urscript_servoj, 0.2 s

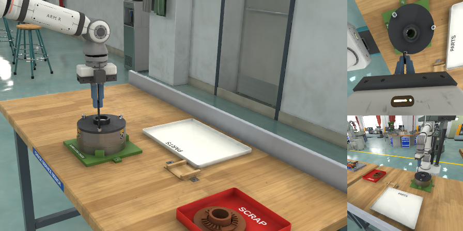R joints -3 6 103 0 71 -81, 499 25 184, 0 0 -100, 99 -10 0, 5. Torso joints 347. Camera 98 -1075 580, 49 80 -35, 86 -51 4
servoj([-0.0596, 0.0995, 1.8013, -0.0049, 1.2403, -1.4057])
rq_move(243)
set_torso([0.347])

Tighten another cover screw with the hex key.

servoj([-0.0569, 0.1049, 1.7953, -0.0047, 1.2421, -1.1731])
rq_move(255)
